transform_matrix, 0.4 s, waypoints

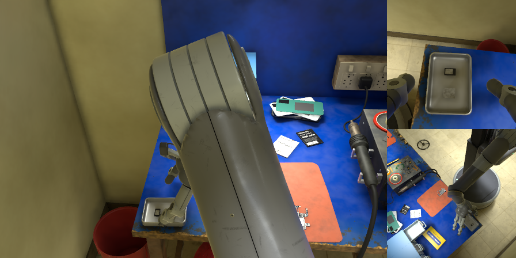R 332 -518 67, 57 3 -82, 6 -100 1, 102, tips 0 -64 176, 30 125 157, 0 61 178, -30 125 157. Camera 168 93 793, 11 -76 -64, -99 -11 -5
matrix: 0.817 0.059 0.574 0.332 0.051 -0.998 0.029 -0.518 0.574 0.006 -0.819 0.067; gripper: 0.102; thumb: 0.000 -0.064 0.176; index: 0.030 0.125 0.157; middle: 0.000 0.061 0.178; ring: -0.030 0.125 0.157

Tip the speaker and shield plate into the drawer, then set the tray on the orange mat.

matrix: 0.819 0.066 0.570 0.333 0.054 -0.998 0.038 -0.518 0.571 0.000 -0.821 0.028; gripper: 0.095; thumb: 0.000 -0.063 0.176; middle: 0.000 0.056 0.178
